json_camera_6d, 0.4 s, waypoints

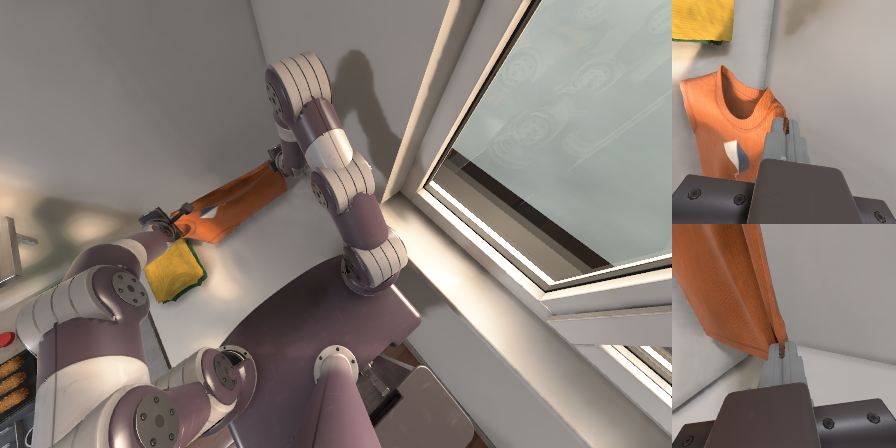R -221 -233 810, -49 -29 82, -37 -78 -50, 4. L -530 -18 701, -49 -27 83, -38 -79 -48, 4. Base. Camera 889, 0 -45 -90
{"right": {"position": [-0.221, -0.233, 0.810], "rotation": [-0.785, 0.552, -0.281, -0.373, -0.783, -0.498], "gripper": 0.004}, "left": {"position": [-0.530, -0.018, 0.701], "rotation": [-0.785, 0.550, -0.286, -0.379, -0.791, -0.480], "gripper": 0.004}, "base": [0.000, 0.000, 0.000]}

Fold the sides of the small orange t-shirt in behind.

{"right": {"position": [-0.195, -0.187, 0.831], "rotation": [-0.785, 0.554, -0.277, -0.398, -0.794, -0.460], "gripper": 0.000}, "left": {"position": [-0.505, 0.029, 0.723], "rotation": [-0.786, 0.552, -0.279, -0.405, -0.800, -0.443], "gripper": 0.005}, "base": [0.000, 0.000, 0.000]}
